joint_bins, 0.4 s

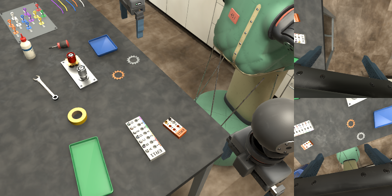R joints 113 33 -86 110 -66 98 -101, 641 -29 1133, 0 0 -100, 0 -100 0, 110. L joints 144 74 -126 105 107 -102 28, 647 557 1105, 0 0 -100, 0 100 0, 110. Torso joints 521. Camera 948 667 1672, -29 -56 -78, -89 46 0

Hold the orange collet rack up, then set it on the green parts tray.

127 126 129 128 127 128 124 162 126 128 129 128 134 129 141 148 128
